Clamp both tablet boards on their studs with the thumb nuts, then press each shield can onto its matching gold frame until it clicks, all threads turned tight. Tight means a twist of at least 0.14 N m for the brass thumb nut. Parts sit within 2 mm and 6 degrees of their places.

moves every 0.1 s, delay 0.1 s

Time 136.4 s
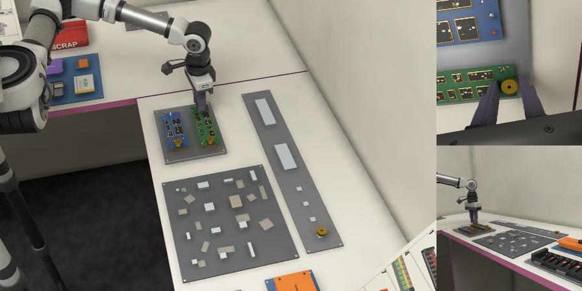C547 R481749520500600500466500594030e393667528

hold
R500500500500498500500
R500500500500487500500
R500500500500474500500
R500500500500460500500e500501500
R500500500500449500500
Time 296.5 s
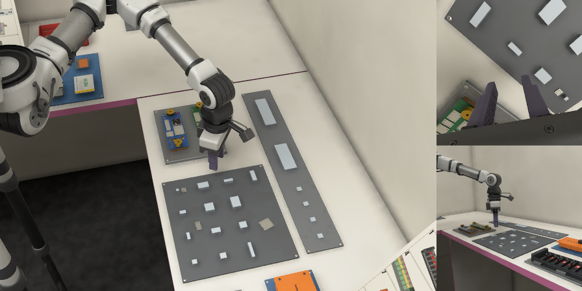C547 R497744457499600500458500409035e437657515

R535500453500522499500
R535500453500522500500
R534500454500522500500
R534502454500522500500
R532506457500520499500
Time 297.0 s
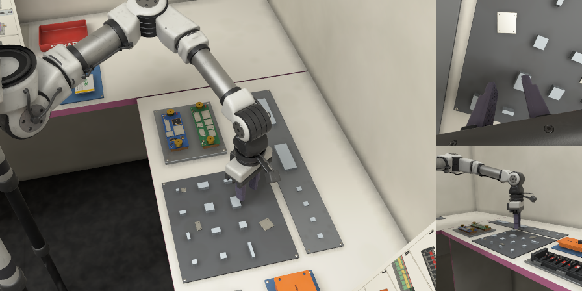C547 R513744435499600500429500430035e456661501

R522514470500514499500
R511519485500508499500
R504514496
hold
hold
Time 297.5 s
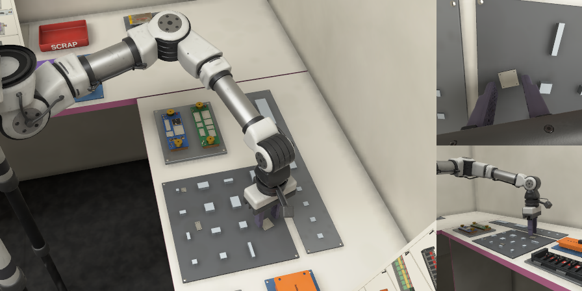C547 R523751421500600501415500448035e467668488

R500500500
R500501500
R500505500
R500509500
R500509500
R500507501
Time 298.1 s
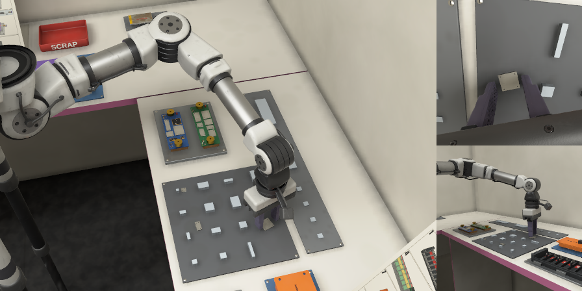C547 R523753421500600500415500447035e467669488

R500504501
R500503500
hold
hold
hold
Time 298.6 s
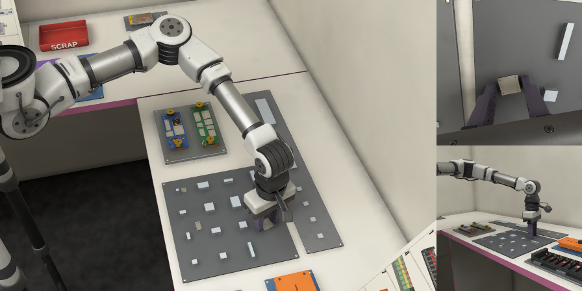C547 R523755421500600500415500447035e468670488

R500500500500500500465
hold
hold
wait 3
R500497500
R500493500
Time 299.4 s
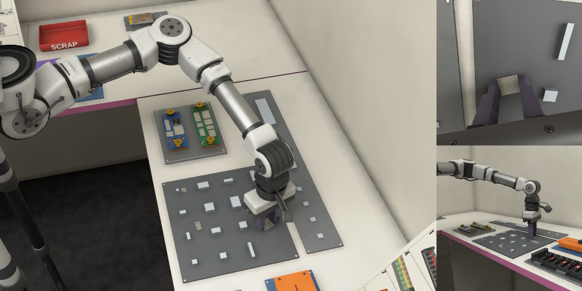C547 R523755421500600500415500447026e468670488

R498484503
R494473509500501500500
R486473520500502500500
R477485534499504501500
R471496543499505501500
